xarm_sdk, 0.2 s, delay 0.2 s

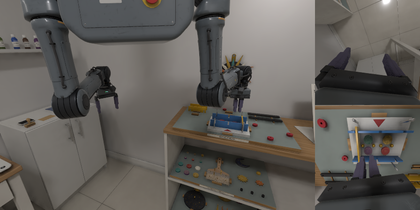R 262 -538 125, 0 -1 -100, 33 94 -1, 14. L 359 199 148, 0 0 -100, -50 87 0, 94. Base. Camera -509 -29 456, 94 -7 -33, -9 -100 -4
right.set_servo_cartesian([262.1, -538.4, 125.3, -179.5, 0.0, 160.5])
right.set_gripper_position(125)
left.set_servo_cartesian([358.8, 199.5, 147.8, 180.0, -0.2, -150.1])
left.set_gripper_position(850)
base.move(0.0, 0.0, 0.0)

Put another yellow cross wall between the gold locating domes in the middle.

right.set_servo_cartesian([350.7, -489.9, 125.9, -179.9, 0.0, 187.3])
right.set_gripper_position(216)
left.set_servo_cartesian([359.3, 200.3, 148.1, 180.0, -0.2, -150.1])
